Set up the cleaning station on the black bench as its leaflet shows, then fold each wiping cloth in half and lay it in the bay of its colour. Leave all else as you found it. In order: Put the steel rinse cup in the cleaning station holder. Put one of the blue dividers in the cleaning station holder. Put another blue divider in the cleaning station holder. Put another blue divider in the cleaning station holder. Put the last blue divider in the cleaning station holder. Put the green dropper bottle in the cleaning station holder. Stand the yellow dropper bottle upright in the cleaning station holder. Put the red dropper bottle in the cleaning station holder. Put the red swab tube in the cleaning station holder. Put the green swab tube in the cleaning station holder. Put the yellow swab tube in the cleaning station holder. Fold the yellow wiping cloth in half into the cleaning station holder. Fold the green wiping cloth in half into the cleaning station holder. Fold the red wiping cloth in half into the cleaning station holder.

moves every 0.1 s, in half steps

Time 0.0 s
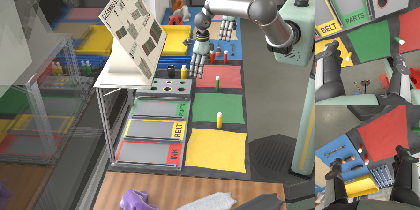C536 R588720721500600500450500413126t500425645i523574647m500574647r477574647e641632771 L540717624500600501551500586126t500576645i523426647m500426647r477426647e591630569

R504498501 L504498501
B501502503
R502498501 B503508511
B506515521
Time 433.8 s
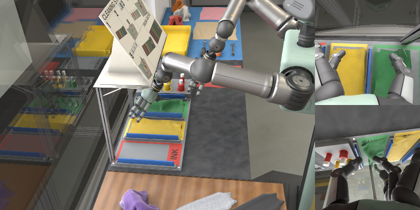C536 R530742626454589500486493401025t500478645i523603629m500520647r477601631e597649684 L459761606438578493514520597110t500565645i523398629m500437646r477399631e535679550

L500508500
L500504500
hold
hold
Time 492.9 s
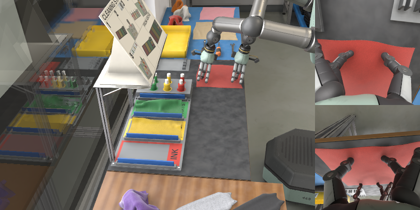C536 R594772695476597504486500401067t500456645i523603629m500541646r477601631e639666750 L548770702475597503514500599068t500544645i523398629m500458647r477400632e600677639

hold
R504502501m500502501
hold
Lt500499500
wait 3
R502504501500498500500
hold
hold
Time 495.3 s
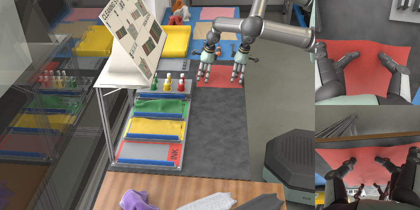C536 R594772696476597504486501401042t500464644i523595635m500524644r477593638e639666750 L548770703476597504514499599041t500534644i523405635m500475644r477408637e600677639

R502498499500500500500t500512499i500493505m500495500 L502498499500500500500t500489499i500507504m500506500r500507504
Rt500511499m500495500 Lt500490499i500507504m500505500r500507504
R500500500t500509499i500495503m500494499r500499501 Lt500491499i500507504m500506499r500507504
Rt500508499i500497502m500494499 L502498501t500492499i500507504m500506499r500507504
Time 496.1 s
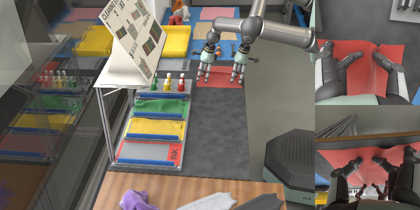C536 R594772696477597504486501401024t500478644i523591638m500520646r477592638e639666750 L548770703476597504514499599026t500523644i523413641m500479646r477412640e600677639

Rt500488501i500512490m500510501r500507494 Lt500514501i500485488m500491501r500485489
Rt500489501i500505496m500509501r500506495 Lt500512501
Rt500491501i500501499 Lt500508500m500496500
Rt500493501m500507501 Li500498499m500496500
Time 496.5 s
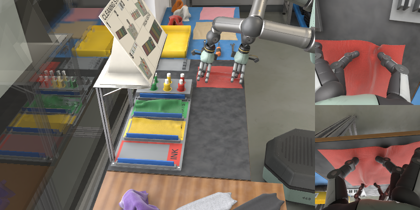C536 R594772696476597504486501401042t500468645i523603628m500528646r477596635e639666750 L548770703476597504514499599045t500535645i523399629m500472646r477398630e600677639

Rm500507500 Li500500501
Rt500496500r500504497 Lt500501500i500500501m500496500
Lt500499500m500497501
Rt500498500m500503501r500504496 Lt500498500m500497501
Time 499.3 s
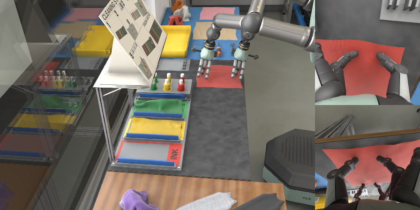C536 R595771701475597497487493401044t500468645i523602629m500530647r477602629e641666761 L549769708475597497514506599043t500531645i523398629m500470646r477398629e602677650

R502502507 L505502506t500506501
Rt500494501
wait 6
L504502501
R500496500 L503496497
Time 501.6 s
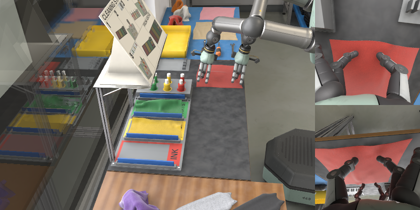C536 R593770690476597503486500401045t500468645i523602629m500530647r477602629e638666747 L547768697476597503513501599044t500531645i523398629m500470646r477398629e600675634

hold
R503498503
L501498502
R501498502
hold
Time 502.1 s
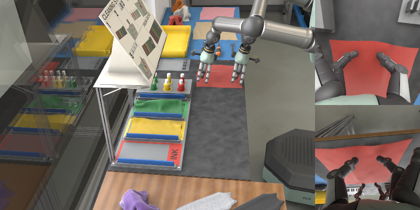C536 R593770690476597503486500401045t500468645i523602629m500530647r477602629e638666747 L547768697476597503513501599044t500531645i523398629m500470646r477398629e600675634

hold
Lt500508501i500499499m500502501r500499499
hold
Lt500508500m500503500
Lt500508500m500504500
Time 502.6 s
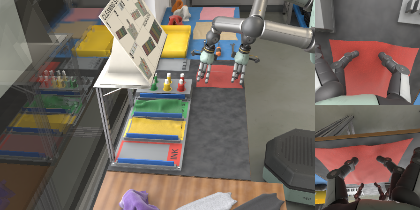C536 R593770690476597503486500401045t500468645i523602629m500530647r477602629e638666747 L547768697476597503513501599049t500538645i523397628m500472647r477397628e600675634

Lt500508500m500504500
Lt500508500m500504500
Lt500508500m500504500
Lt500508500m500504500
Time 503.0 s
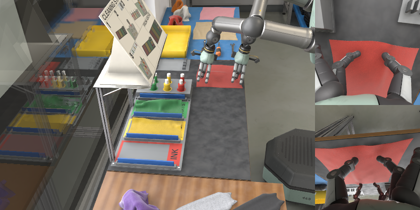C536 R593770690476597503486500401045t500468645i523602629m500530647r477602629e638666747 L547768697476597503513501599053t500547645i523397628m500476647r477397628e600675634

Lt500507499m500504499
Lt500506500
Lt500505500m500502500
hold
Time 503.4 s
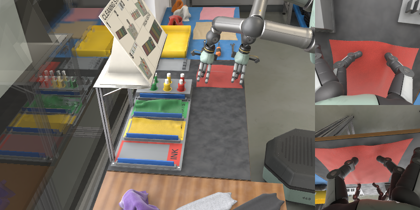C536 R593770690476597503486500401045t500468645i523602629m500530647r477602629e638666747 L547768697476597503513501599056t500554645i523397628m500480647r477397628e600675634

Rt500492500i500501499m500497500r500501499 Lt500504500
Rm500497501 Lt500504500
Rt500492501
Rt500492500m500497500 Lt500503500
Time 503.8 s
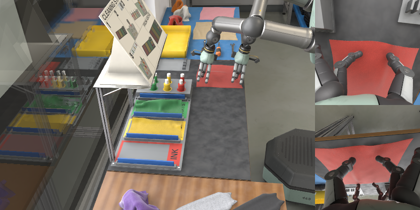C536 R593770690476597503486500401049t500460645i523603628m500528647r477603628e638666747 L547768697476597503513501599060t500558645i523397628m500480647r477397628e600675634

Rt500492500m500496500 Lt500503500
Rt500492500m500496500 Lt500503500
Rt500492500m500496500 Lt500503500
Rt500492499m500496499 Lt500503500
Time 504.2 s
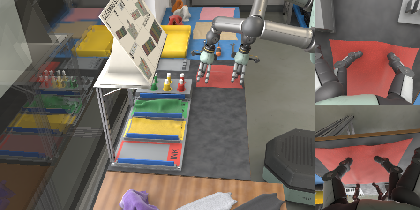C536 R593770690476597503486500401054t500452645i523603628m500523647r477603628e638666747 L547768697476597503513501599063t500561645i523397628m500480647r477397628e600675634

Rt500493499m500496499 Lt500503500
Rt500495500 Lt500503500
Lt500503500
Rt500497500m500499500 Lt500503500
Rt500497500 Lt500503500
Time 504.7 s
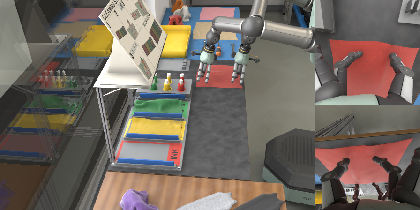C536 R593770690476597503486500401057t500445645i523603628m500520646r477603628e638666747 L547768697476597503513501599068t500566645i523397628m500480647r477397628e600675634

Rt500497500 Lt500503500
hold
Rt500498500
Rt500498500
Rt500498500
R502500501t500498500
R502502501t500498500 L502502499
R502506499t500498500 L502506499
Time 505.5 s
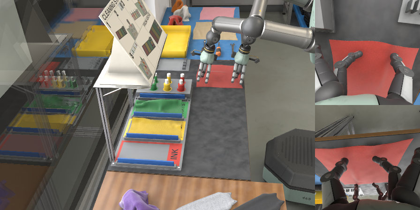C536 R593770690476597503486500401061t500441645i523603628m500520646r477603628e638666747 L547768697476597503513501599070t500568645i523397628m500480647r477397628e600675634

R502508499t500498500 L504508499
R502508499500498500500t500498500 L504506499
Rt500498500
Rt500498500 L502500501
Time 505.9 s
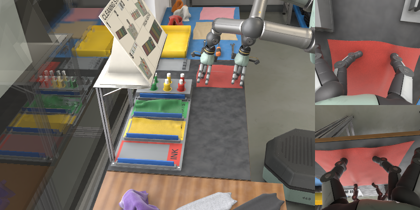C536 R593772690476597503487500401062t500439645i523603628m500520646r477603628e638667746 L547770697476597503513501599070t500568645i523397628m500480647r477397628e599676634

Rt500498500
Rt500498500
Rt500498500
R502502501t500498500 L502500501
R502504501t500498500 L502504501
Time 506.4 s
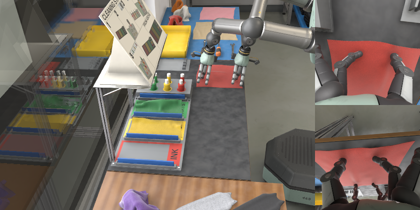C536 R593772690476597503487500401065t500436645i523603628m500519646r477603628e638667746 L547770697476597503513501599070t500568645i523397628m500481647r477397628e599676634

R502504501t500498500 L504506501
R501506502t500498500
R503506503t500498500 L502506501
R503506503t500497500
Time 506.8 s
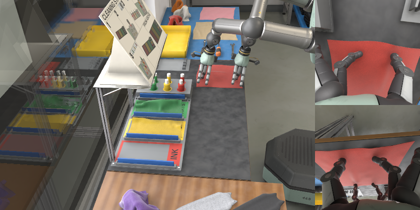C536 R593772689476597503487500401065t500435645i523603628m500519646r477603628e637668746 L547770697476597503513501599070t500569645i523397628m500481646r477397628e599676634

R503506503500500500500m500500501 Lm500499500
hold
Rt500496499 Lm500499501
R503506505m500502501 Lm500500501
L504506501m500501501
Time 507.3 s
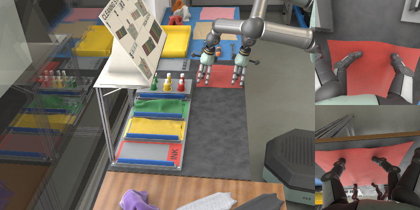C536 R593772689476597503487500401066t500434645i523603628m500518646r477603628e637668746 L547770697476597503513500599070t500569645i523397628m500481646r477397628e599676634

R503506505498500499500m500504501 L504506501498500499500
R503506505496500501500 L503506503496502499500
Rm500505501
L504506501
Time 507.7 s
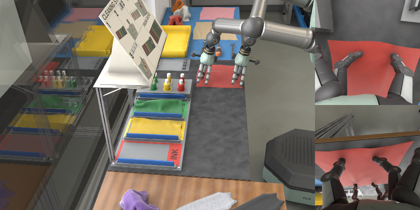C536 R593772689475597502487499401068t500434645i523603628m500520646r477603628e638668747 L547770697476597502514501599070t500569645i523397628m500481647r477397628e599676635

Rm500502501 L504506501498500499500
Rm500501501
Rm500500501
Rm500499501 Lm500499500
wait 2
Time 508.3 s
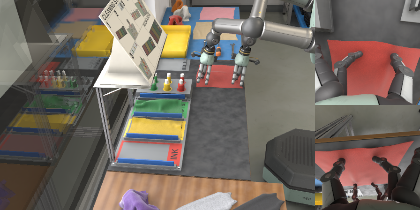C536 R593772689475597502487498401068t500434645i523603628m500519647r477603628e638668747 L547770697476597502514501599070t500568645i523397628m500480647r477397628e599676635

hold
R503506505501500498500
R503506505502500499500 L502506501500500500500
hold
Rm500501500
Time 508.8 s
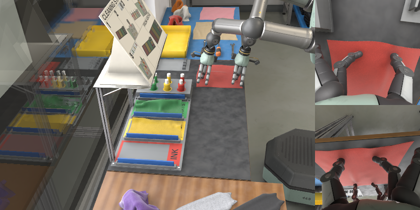C536 R593772689476597503487499401070t500432645i523603628m500519647r477603628e638668747 L547770697476597503514500599070t500568645i523397628m500480646r477397628e599676634

L504506501
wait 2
Rt500505501
Rt500509502
Rt500510502
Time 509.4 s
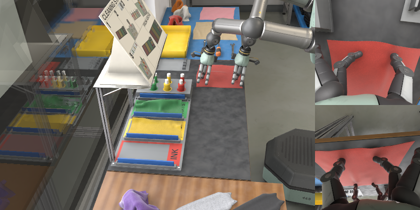C536 R593772690476597503487499401068t500435645i523603628m500521646r477603628e638668747 L547770697476597503514501599070t500568645i523397628m500480646r477397628e599676634

Rt500510502
Rt500510502m500499500
Rt500510502
Rt500510502
R502506501500500500500t500510502
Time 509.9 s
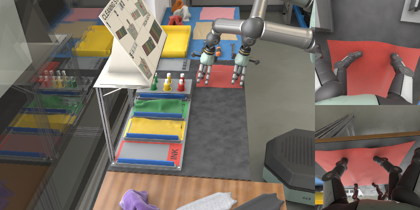C536 R593772690476597503487500401063t500441647i523603628m500522647r477603628e638668746 L547770697476597503514501599070t500568645i523397628m500480646r477397628e599676634

Rt500510501
Rt500510501
Rt500510501
Rt500510501
Rt500510501 Lt500496500
Lt500491502
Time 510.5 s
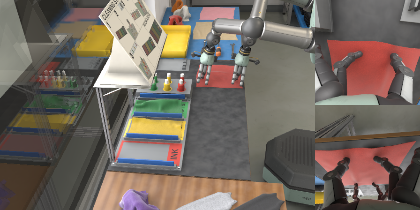C536 R593772690476597504487501401059t500446647i523603628m500522647r477603628e638668746 L547770697476597503514501599070t500567645i523397628m500480646r477397628e599676634

Lt500490502
Rt500508501 Lt500490502
Lt500490502
Lt500490502
Lt500490502
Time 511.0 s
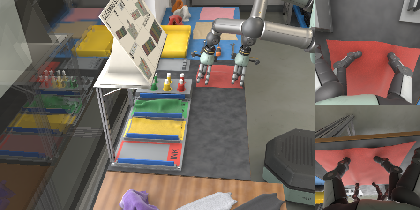C536 R593772690476597504487501401059t500446647i523603628m500523647r477603628e638668746 L547770697476597503514500599063t500560647i523397628m500478647r477397628e599676635

Lt500490502
Lt500490501
Lt500490501
Lt500490501
Lt500490501m500501500
Lt500489501
R501506498 Lt500490501
Lt500492501m500501500
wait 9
R501506498498500499500 L502506494498500499500
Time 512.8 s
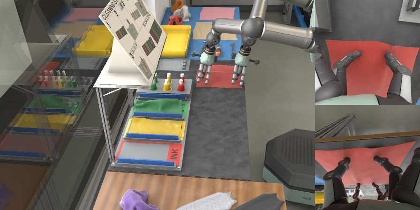C536 R593772690476597504487501401058t500447647i523603628m500523647r477603628e638668746 L547770698476597504514500599058t500554647i523397628m500478647r477397628e599676634

R501504496500500500500
L502506494498500499500
hold
Rm500500501 L503506497498500499500m500499500
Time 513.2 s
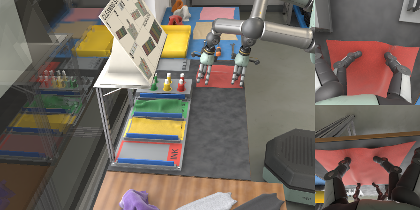C536 R593772690476597505486502401056t500448647i523603628m500522647r477603628e638667745 L547770697476597504514499599056t500552648i523397628m500478647r477397628e599676633

Rt500506500 Lt500495501
hold
Rm500501500
Rm500502500 Lt500494500m500501500
hold
Rm500501500
L501504496t500496500
Lm500500501
Rm500499500 Lt500496501
hold
Lt500495501m500499500
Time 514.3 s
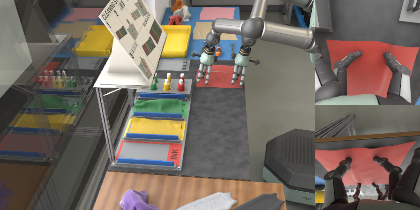C536 R593772690476597505486502401053t500451647i523603628m500522646r477603628e638667745 L547770697476597504514499599054t500550648i523397628m500478647r477397628e599676633

hold
Lt500495500m500500499
R502506499 L501506496
R502506499500500500500 L501508496
Lm500500501
Rt500504500 L501506496498500499500
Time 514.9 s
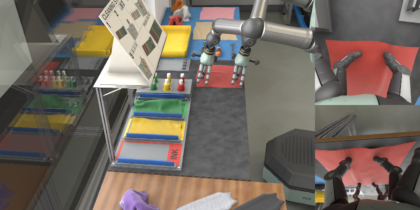C536 R593772690476597506486502401053t500451647i523603628m500522646r477603628e637667744 L547770697476597505514498599053t500550647i523397628m500479647r477397628e599676633

R502500501500500500500t500506500 L502498501500500500500
Rt500507500
L500500500t500496500
R502500501
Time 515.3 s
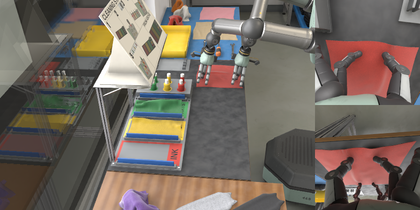C536 R593772690476597506486503401048t500455647i523603628m500521646r477603628e638667744 L547770697476597505514498599049t500546648i523397628m500479647r477397628e599676633

Rt500505500 L502500501
Rt500506500 Lt500496500
Lt500492497
hold
Lt500493496
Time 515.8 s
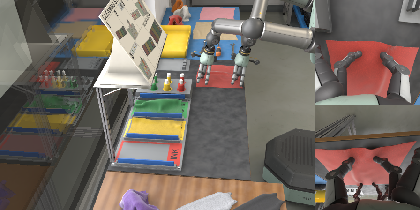C536 R593772690476597506486503401045t500458647i523603628m500521646r477603628e637667744 L547770697476597505514498599043t500540646i523397628m500479647r477397628e599676633

Lt500496498
Lt500499500
hold
Lt500501501
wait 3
Rt500494500
Rt500491499
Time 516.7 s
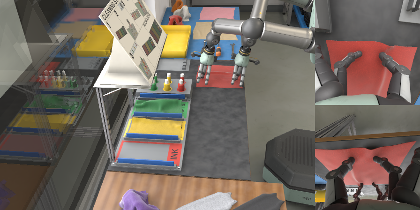C536 R593772690476597506486503401046t500457647i523603628m500521646r477603628e637667744 L547770697476597505514499599041t500538645i523397628m500479647r477397628e599676633

R502500501t500488499
Rt500489498
Rt500499500
Rt500505501
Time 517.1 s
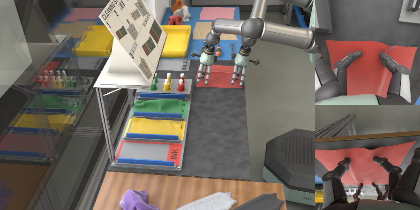C536 R593772690476597506486502401055t500449646i523603628m500521646r477603628e637667744 L547770697476597505514499599041t500538645i523397628m500479647r477397628e599676633

Rt500507501
hold
hold
R502494501t500509498i500499501m500520500r500499501 L502494501t500495500i500501501m500488499r500501501
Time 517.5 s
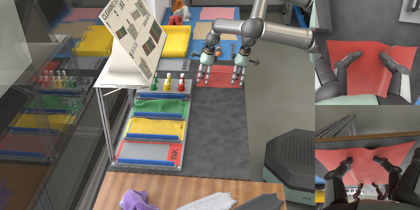C536 R593772690476597506486502401050t500454647i523603628m500522646r477603628e638667744 L547770697476597505514499599041t500538645i523397628m500479647r477397628e599676633

R501490502498500499500t500506497m500528499 L503490503t500498500m500482499
R502486507t500499498m500524499 L504488507t500503500m500482499
R505488510498500499500t500491499m500514499 L507488512498500501500t500507500m500487500
R504492514t500490500m500506500 L505492518t500510500m500490500
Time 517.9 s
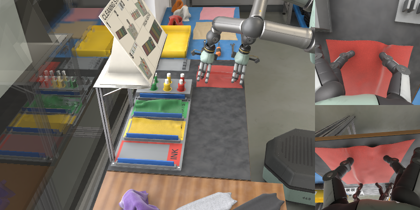C536 R594770691476597505486501401077t500454645i523602629m500548646r477602629e638666747 L548768699476597504514499599063t500540645i523398629m500459647r477397629e600675634

R503496518498500501500 L506496523t500512500m500490500
R504498514 L505498518t500510500m500492500
R503498509 L504498514
hold
